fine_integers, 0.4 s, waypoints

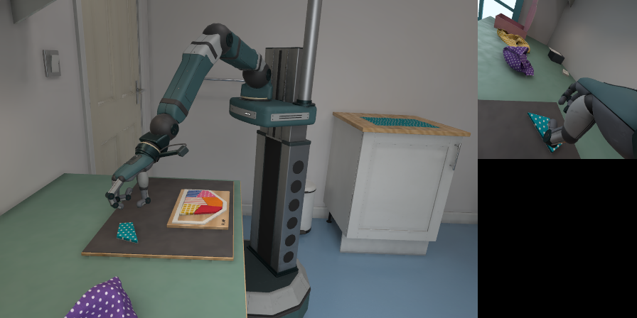R 665 433 77, 11 26 -96, 91 36 20, 22, tips 16 21 108, 17 72 107, 6 43 73. Base. Camera 788 1168 434, -47 -83 -29, -88 48 5
66499,43251,7677,-16930,-25445,-4261,2188,1596,2098,10786,1671,7227,10670,628,4346,7263,0,0,0

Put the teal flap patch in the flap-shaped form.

67271,42681,4773,-19494,-18380,-6498,3011,1560,1518,10666,1601,7879,10711,628,4339,7361,6,0,-3
